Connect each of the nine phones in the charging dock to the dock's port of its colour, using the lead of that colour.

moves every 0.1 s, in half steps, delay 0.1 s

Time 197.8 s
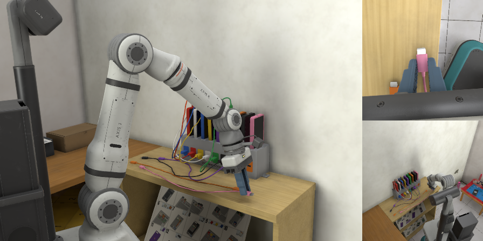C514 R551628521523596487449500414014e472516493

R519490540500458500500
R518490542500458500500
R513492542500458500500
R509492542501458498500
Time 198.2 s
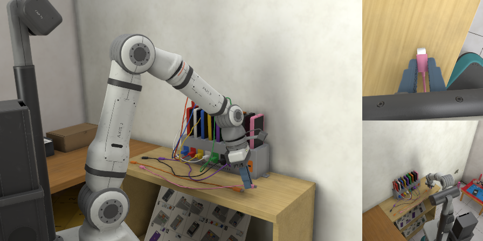C514 R554626529525597494476500403014e473517495

R505492541500458500500
R500492541500460500500
R495494543502460501500
R490496543502458501500
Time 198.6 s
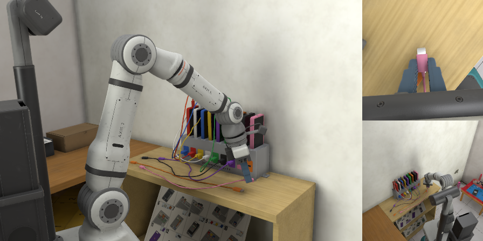C514 R554625538526597501505500400014e474517496

R485496540500458500500
R482498540500458500500
R479498541500458500500
R479496541500458500500
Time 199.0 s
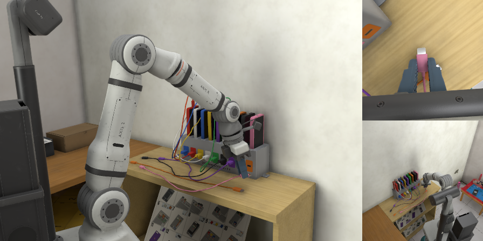C514 R552624545525597508530500405014e473517496

R482496540500460500500
R479496541502460501500
R479498541502458501500
R479498541500458500500
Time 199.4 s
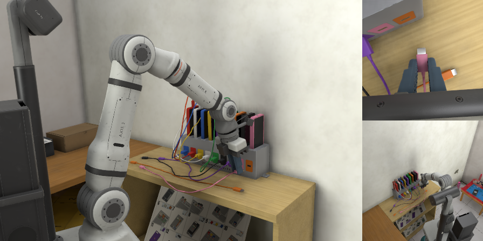C514 R548624553521597515555501417014e473517498

R487498541500464500500
R494500540500470500500
R507502536502482501500
R516502534502492501500
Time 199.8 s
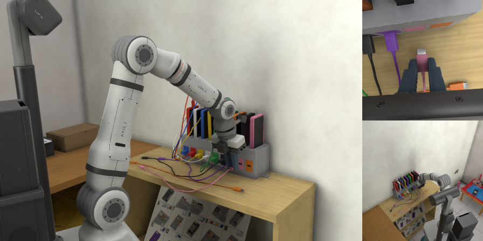C514 R546624562517596520574501433014e475519501

R513502521500498500500
hold
hold
hold
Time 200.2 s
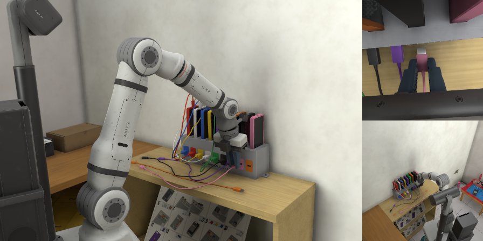C514 R548624565517596520575501434014e477520503

hold
R503500504501498498500
R507500508504498497500
R509500512
R509500509
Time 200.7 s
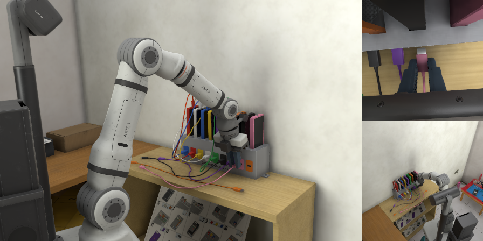C514 R549624566517596522575501434014e477520503

R507500508501500498500
R507500508
R509500512
R510500515
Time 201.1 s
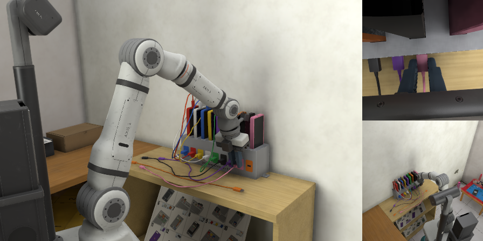C514 R550624567518596522575501434014e478520504

R512500516
R510500515
hold
hold
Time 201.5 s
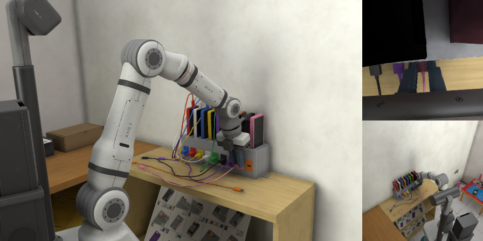C514 R551624568517596521575501434014e479521505

R506502510
R503502506
R503502504
R499500502
hold
